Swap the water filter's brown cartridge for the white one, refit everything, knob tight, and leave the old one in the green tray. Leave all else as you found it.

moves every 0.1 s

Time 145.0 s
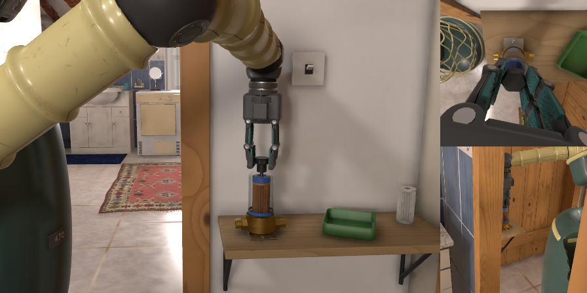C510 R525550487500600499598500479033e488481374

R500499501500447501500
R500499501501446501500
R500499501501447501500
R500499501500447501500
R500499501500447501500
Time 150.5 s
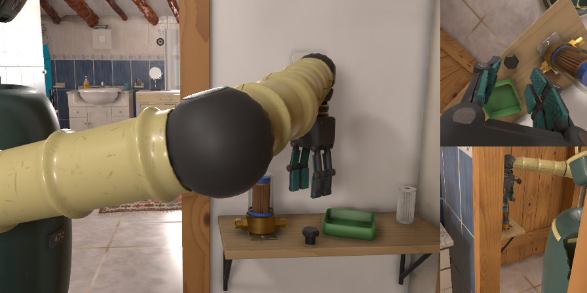C510 R549558473500600500444500583055e502519363

R482450512499514500500
R473458517500514500500
R465468522500515500500
R459488526500514500500
R460505527500513501500
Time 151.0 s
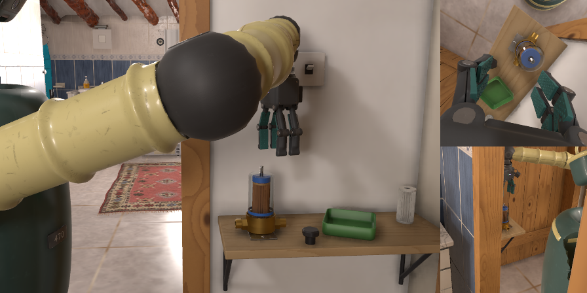C510 R531542484501600500468500595074e499505369

R472519518500510501500
R486527509500506501500
R494535503500503501500
R499537501
R500532500
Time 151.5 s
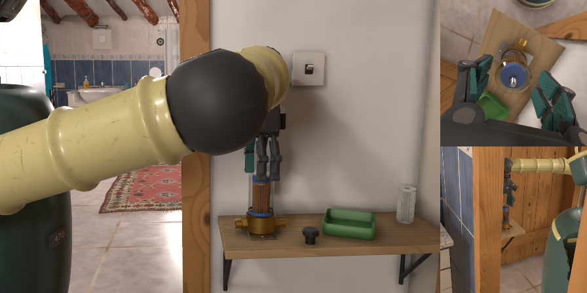C510 R525559487500600499477501597074e501509371

R500525500
R500514500
hold
hold
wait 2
R500500500500500500460
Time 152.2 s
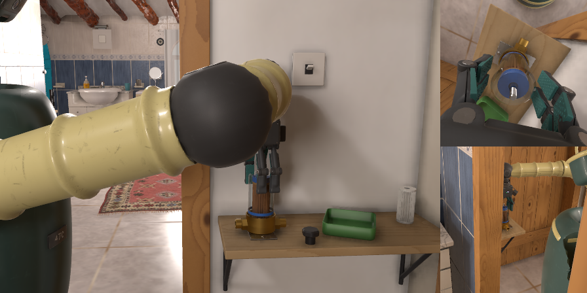C510 R525564487500600500476500597074e502512370

R499500500500500500460
R499500500500500500460
R500500500500500500460
R500500500500500500490
R500500500500500500490
R500500500500500500490
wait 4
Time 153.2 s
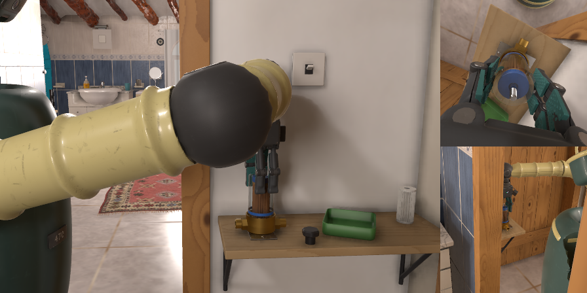C510 R525564487500600500476500597056e502512370

R500489500
R500478500
R499469501e496488502
R499465501
R500464500
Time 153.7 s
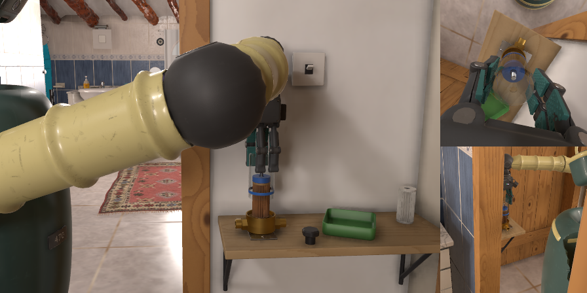C510 R525550487500600500476500597056e501507371

R500463500
R500463500
R500464500
R501467501e492480504
R504470501e487471505
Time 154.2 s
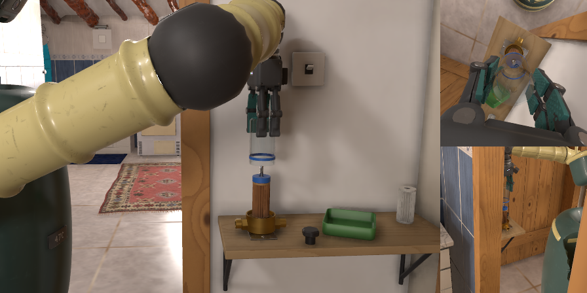C510 R526530487500600500476500597056e497497373

R518479502e491478508
R533491503e500495512
R542511503
R540528503
R532539503
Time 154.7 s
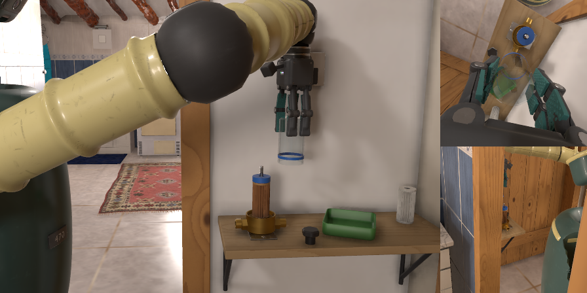C510 R543534489499600500476500597056e497495380

R525547502
R517551501
R511552501
R506552501501500499500
R503549500
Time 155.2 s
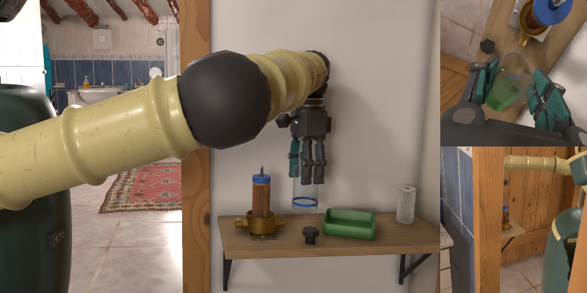C510 R551562490500600500476500597056e503509380

R501538499
R500525500
R499515501
R499511500
R500506500
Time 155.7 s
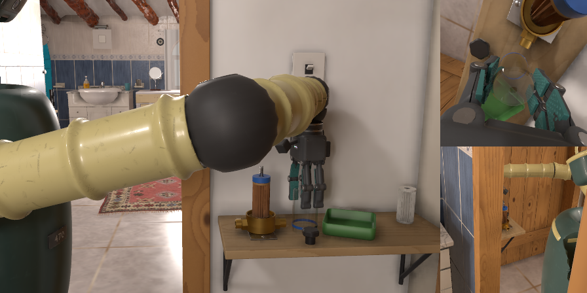C510 R551573489500600500476500597056e505516379

hold
hold
R500500500
hold
hold
hold
